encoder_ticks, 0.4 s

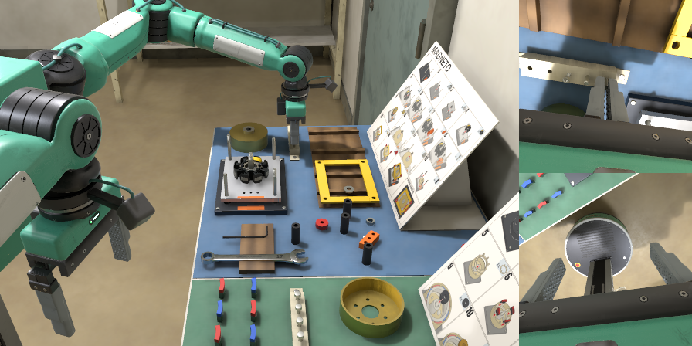R joints 109 40 -80 125 -65 99 -92, 404 -129 284, 0 0 -100, 0 -100 0, 110. L joints 67 94 -80 94 90 -77 19, 432 667 32, 0 0 -100, 31 -95 0, 4. Torso joints 576. Base. Camera 730 -471 731, -27 78 -57, 95 31 -2
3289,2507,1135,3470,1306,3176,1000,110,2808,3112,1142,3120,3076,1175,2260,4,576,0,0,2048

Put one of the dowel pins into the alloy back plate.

3289,2508,1135,3471,1306,3176,1000,110,2844,3140,1213,3202,3085,1070,2317,0,576,0,0,2048
